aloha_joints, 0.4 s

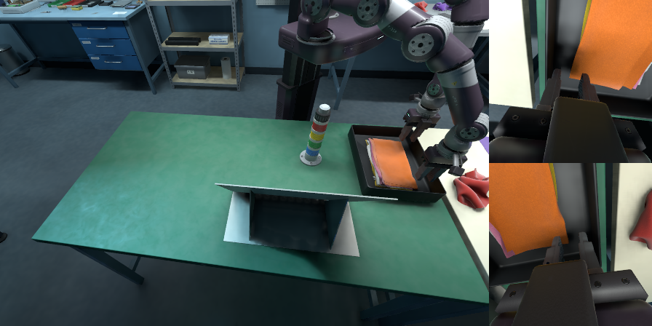R joints -12 86 11 40 0 42 -123, 572 -78 862, 1 0 -100, 70 72 1, 28. L joints -19 54 46 65 -1 14 -25, 426 63 862, 1 0 -100, -70 -72 -1, 31. Torso joints 886. Base. Camera 614 -847 1503, -56 34 -76, 56 83 -4
[-0.335, 0.948, 0.800, 1.133, -0.012, 0.248, -0.428, 0.33, -0.213, 1.509, 0.191, 0.703, 0.001, 0.729, -2.155, 0.30, 0.886, 0.000, 0.000, 0.000]

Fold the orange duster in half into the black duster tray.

[-0.368, 0.700, 0.827, 1.314, -0.009, 0.287, -0.396, 0.70, -0.198, 1.201, 0.301, 0.949, 0.002, 0.679, -2.171, 0.75, 0.886, 0.000, 0.000, 0.000]
